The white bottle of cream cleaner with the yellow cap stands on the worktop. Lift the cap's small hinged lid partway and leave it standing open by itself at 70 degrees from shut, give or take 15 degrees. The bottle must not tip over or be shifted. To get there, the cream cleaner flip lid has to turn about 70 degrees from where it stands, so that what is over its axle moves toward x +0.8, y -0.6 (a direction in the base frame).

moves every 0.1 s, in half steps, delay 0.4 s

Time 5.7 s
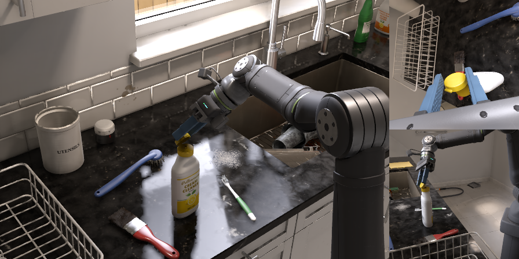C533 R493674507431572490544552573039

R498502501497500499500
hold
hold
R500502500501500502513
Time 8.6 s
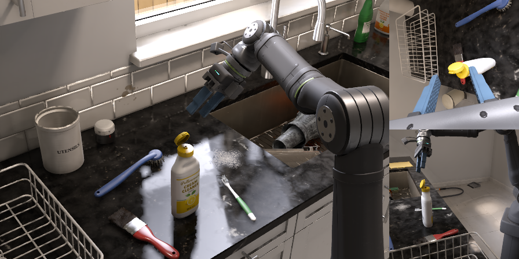C533 R503660512437576485550555567052

done
